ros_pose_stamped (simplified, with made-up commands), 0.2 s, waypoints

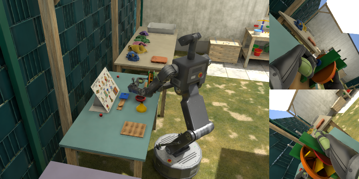R 522 38 127, 94 33 4, 33 -94 -3, 30, tips 56 103 75, 26 143 97, 4 153 102, -17 145 97, -40 123 85. L 526 85 111, -28 -96 3, -96 28 -6, 0, tips 21 -44 80, 18 -46 124, 6 -44 75, -10 -40 67, -22 -38 60. Base. Camera -1195 1392 1282, 71 -48 -52, -55 -84 2
right_pose: {position: {x: 0.5221, y: 0.0380, z: 0.1273}, orientation: {x: -0.683, y: -0.107, z: -0.711, w: 0.130}}
right_gripper: {position: 0.0297}
right_thumb: {thumb_x: 0.0555, thumb_y: 0.1035, thumb_z: 0.0747}
right_index: {index_x: 0.0265, index_y: 0.1430, index_z: 0.0973}
right_middle: {middle_x: 0.0039, middle_y: 0.1533, middle_z: 0.1019}
right_ring: {ring_x: -0.0174, ring_y: 0.1450, ring_z: 0.0975}
right_little: {little_x: -0.0399, little_y: 0.1228, little_z: 0.0854}
left_pose: {position: {x: 0.5261, y: 0.0846, z: 0.1106}, orientation: {x: 0.398, y: -0.570, z: 0.448, w: 0.562}}
left_gripper: {position: 0.0000}
left_thumb: {thumb_x: 0.0210, thumb_y: -0.0440, thumb_z: 0.0802}
left_index: {index_x: 0.0175, index_y: -0.0460, index_z: 0.1238}
left_middle: {middle_x: 0.0064, middle_y: -0.0437, middle_z: 0.0745}
left_ring: {ring_x: -0.0102, ring_y: -0.0403, ring_z: 0.0666}
left_little: {little_x: -0.0222, little_y: -0.0384, little_z: 0.0598}
base: {forward: 0.0000, left: 0.0000, turn_left: 0.000}

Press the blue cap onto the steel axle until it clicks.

right_pose: {position: {x: 0.5213, y: 0.0373, z: 0.1301}, orientation: {x: -0.683, y: -0.106, z: -0.711, w: 0.130}}
right_thumb: {thumb_x: 0.0559, thumb_y: 0.1032, thumb_z: 0.0744}
right_index: {index_x: 0.0264, index_y: 0.1431, index_z: 0.0972}
right_little: {little_x: -0.0402, little_y: 0.1222, little_z: 0.0860}
left_pose: {position: {x: 0.5261, y: 0.0846, z: 0.1108}, orientation: {x: 0.399, y: -0.568, z: 0.449, w: 0.563}}
left_thumb: {thumb_x: 0.0212, thumb_y: -0.0441, thumb_z: 0.0805}
left_index: {index_x: 0.0166, index_y: -0.0488, index_z: 0.1248}
left_middle: {middle_x: 0.0062, middle_y: -0.0435, middle_z: 0.0752}
left_ring: {ring_x: -0.0103, ring_y: -0.0403, ring_z: 0.0667}
left_little: {little_x: -0.0225, little_y: -0.0383, little_z: 0.0605}
base: {forward: 0.0001, left: 0.0000, turn_left: 0.000}
